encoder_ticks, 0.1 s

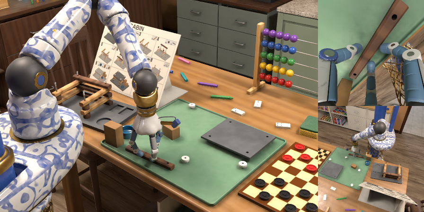R joints 5 58 -59 132 83 47 68, 240 -274 34, 0 0 -100, -97 25 0, 38, tips 0 -27 146, 23 14 146, -23 13 147. Torso joints 532. Base. Camera -786 -801 840, 79 37 -48, 41 -91 -4
2109,2711,1380,3555,2991,2582,2825,38,0,-27,146,23,14,146,-23,13,147,532,0,0,2048

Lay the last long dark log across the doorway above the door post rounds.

2111,2710,1381,3559,2995,2581,2818,38,0,-27,146,23,14,146,-23,13,147,532,0,0,2048
